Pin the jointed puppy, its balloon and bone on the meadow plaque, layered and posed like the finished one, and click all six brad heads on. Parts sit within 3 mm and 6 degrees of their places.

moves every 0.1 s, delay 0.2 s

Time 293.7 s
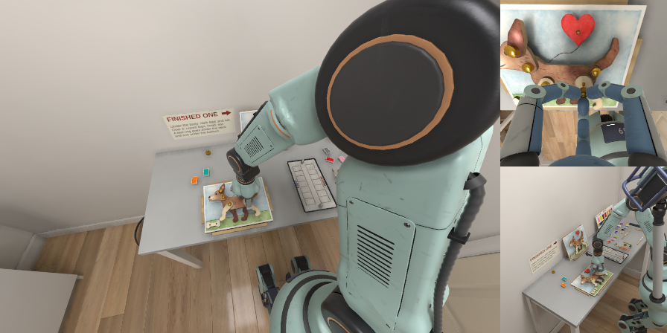C555 R495651320500600500594500467009t500487633i511506633m489506633e529517281

R500505500501500500500
R500504500
R500505500
R500506500
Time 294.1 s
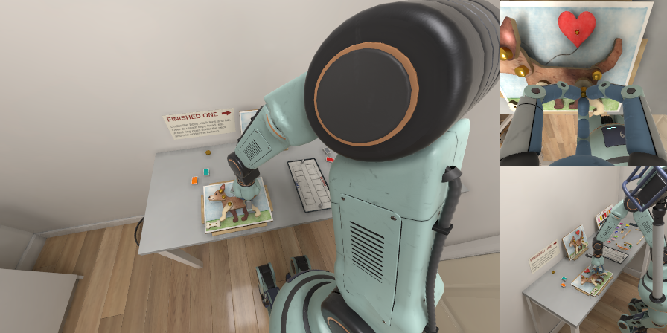C555 R496654320500600500594500467009t500487633i511506633m489506633e528519283

R500506500
R500508500
R500511500
R500514500
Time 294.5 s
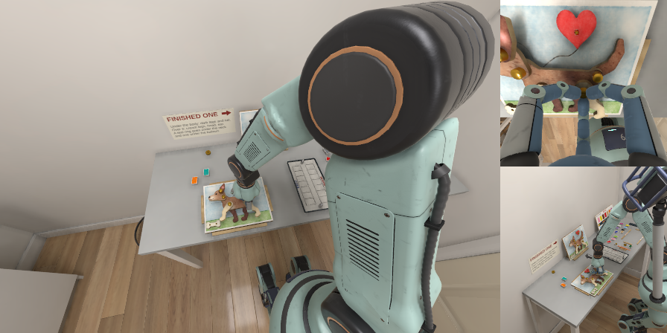C555 R495656320500600500594500467009t500487632i511506632m489506632e527520284

R500515500
R500515500
R500513500
R501508500
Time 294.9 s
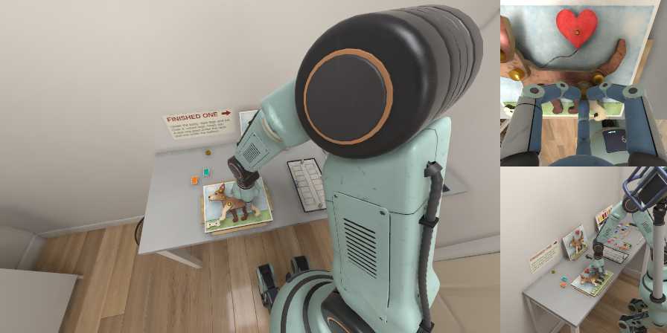C555 R495657320500600501594501467010t500487630i511507630m489507630e526520286

R501502500
R500499500
R500497500
R500496500
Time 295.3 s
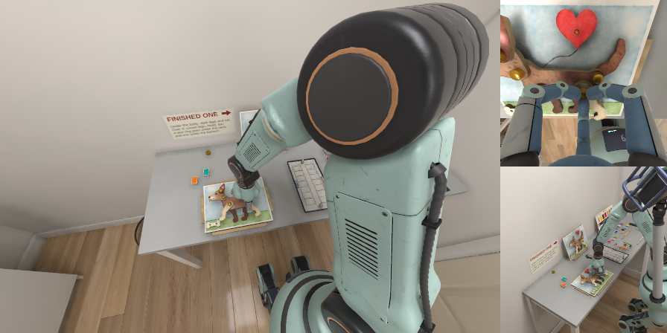C555 R495657320500600501594500467010t500487631i511507631m489506631e527520285

R500496500
R500496500
hold
R500500500t500501500
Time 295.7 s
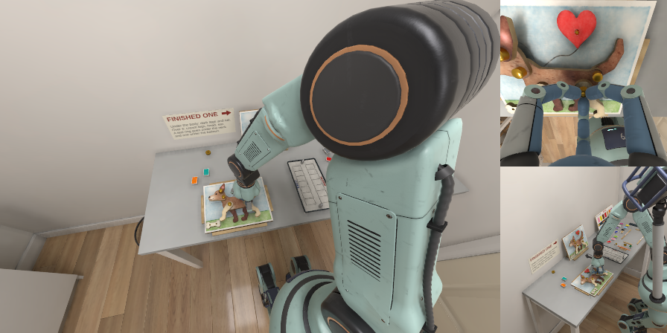C555 R496655320500600500594500467006t500488632i510506631m491505632e527519284

Rt500503501i498499502m502499502
Rt500504501m502499502
Rt500504501i497498502m503499502
Rt500493500i506503500m494504500
Rt500489500i509505499m490506499
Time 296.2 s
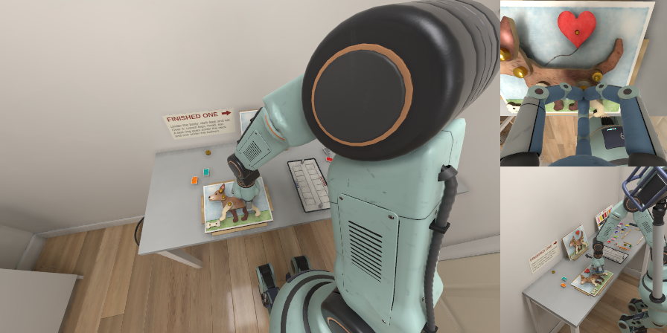C555 R495655320500600500594500467001t500491633i508504633m493504633e527519283

Rt500491499m491505499
Rt500495500
hold
hold
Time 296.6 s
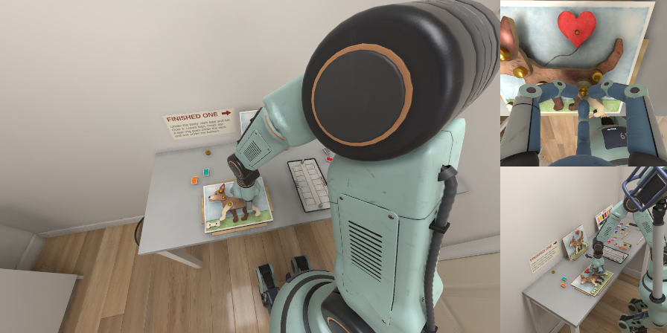C555 R496655320500600500594500467019t500482632i515508632m485509632e527519283

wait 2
R500498500
R501492501
R505487502
R517486506
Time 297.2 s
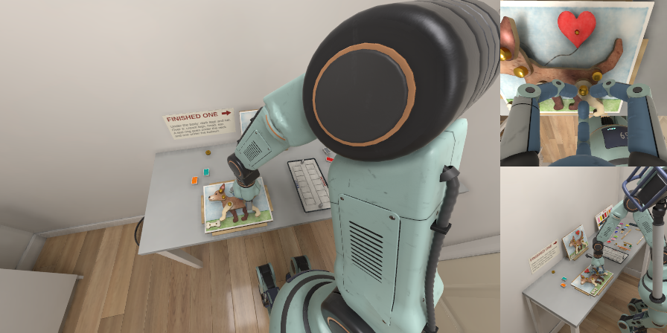C555 R496654320500600500594500467021t500481633i516509632m484509632e528519283

R532488512500501500500
R545494517500503500500
R554498520500505500500
R558500522500506500500
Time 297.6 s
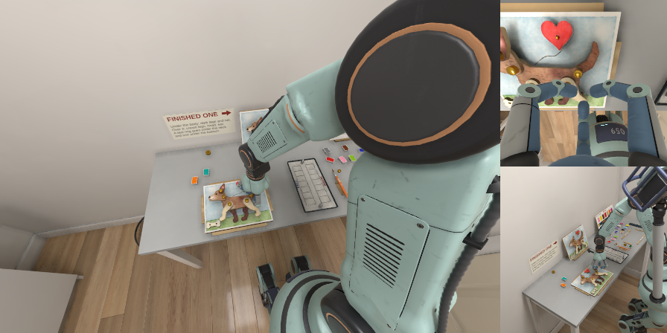C555 R505649324500600500594501466021t500481633i516509632m484509632e533516280

R558500523500506499500
R557500522500507499500
R558500522500507499500
R558500522500507499500
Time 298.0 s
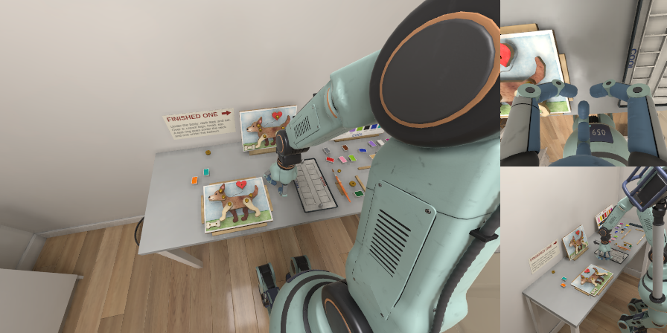C555 R527649332499600500591501459021t500481633i516509632m484509632e541515282

R558500523500506499500
R558501523500506499500
R557501523500507499500
R559500523501507499500
